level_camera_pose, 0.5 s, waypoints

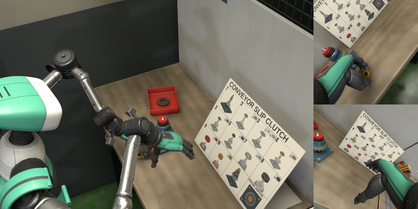R -14 925 855, 1 100 1, 91 -1 41, 96, tips 15 -12 123, 21 106 124, 4 106 125, -12 107 122, -28 103 103. L -141 1102 1041, -1 100 0, -100 -1 -7, 23, tips 15 -29 124, 23 -66 125, 6 -68 125, -10 -40 63, -21 -39 57. Base. Camera 1117, -4 63 77, 100 6 0
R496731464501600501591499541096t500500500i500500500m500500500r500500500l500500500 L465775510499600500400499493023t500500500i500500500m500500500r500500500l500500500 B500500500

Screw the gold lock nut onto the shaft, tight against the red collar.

R497731464t499500500i500499500l500501499 L465750510499600500400499494008t501489497i499505498m500507498r500499494l500499496
